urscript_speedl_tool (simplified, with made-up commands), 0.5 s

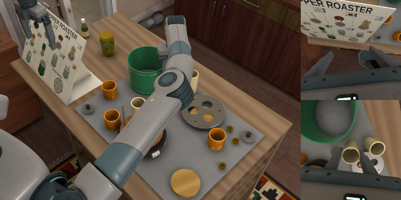R 89 912 947, 1 100 0, 99 -1 13, 56. L -452 759 999, 0 100 0, 84 0 -54, 128. Base. Camera 1056, -1 75 66, 100 1 0

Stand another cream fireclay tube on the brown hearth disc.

right: speedl(in_tool([-0.146, -0.074, -0.200, 0.01, 0.01, 0.04]), a=5)
right: rq_move(154)
left: speedl(in_tool([-0.001, 0.001, 0.000, 0.00, 0.00, 0.00]), a=5)
left: rq_move(0)
set_base([0.000, 0.000, 0.000])
